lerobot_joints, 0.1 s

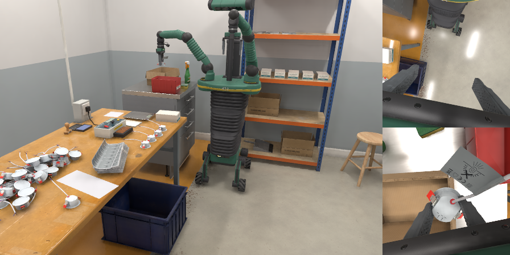R joints 75 30 -39 69 19 86 -25, -19 -674 347, 0 0 -100, 100 7 0, 51. L joints -15 19 4 47 -1 114 18, 444 74 522, 0 0 -100, 0 100 0, 110. Torso joints 593. Base. Camera 2626 423 762, -90 -27 -35, -29 96 1
{"right_j1.pos": 75.4, "right_j2.pos": 30.4, "right_j3.pos": -39.0, "right_j4.pos": 69.4, "right_j5.pos": 18.5, "right_j6.pos": 86.2, "right_j7.pos": -25.4, "right_grip.pos": 47, "left_j1.pos": -15.2, "left_j2.pos": 18.7, "left_j3.pos": 3.7, "left_j4.pos": 47.3, "left_j5.pos": -1.2, "left_j6.pos": 114.0, "left_j7.pos": 18.3, "left_grip.pos": 100, "t1.pos": 593.5, "forward.pos": 0.0, "left.pos": 0.0, "turn_left.pos": 0.0}

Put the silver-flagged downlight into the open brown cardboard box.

{"right_j1.pos": 75.8, "right_j2.pos": 30.6, "right_j3.pos": -39.0, "right_j4.pos": 69.2, "right_j5.pos": 18.7, "right_j6.pos": 85.9, "right_j7.pos": -25.8, "right_grip.pos": 38, "left_j1.pos": -15.2, "left_j2.pos": 18.7, "left_j3.pos": 3.7, "left_j4.pos": 47.3, "left_j5.pos": -1.2, "left_j6.pos": 114.0, "left_j7.pos": 18.3, "left_grip.pos": 100, "t1.pos": 593.5, "forward.pos": -0.2, "left.pos": 0.0, "turn_left.pos": 0.0}
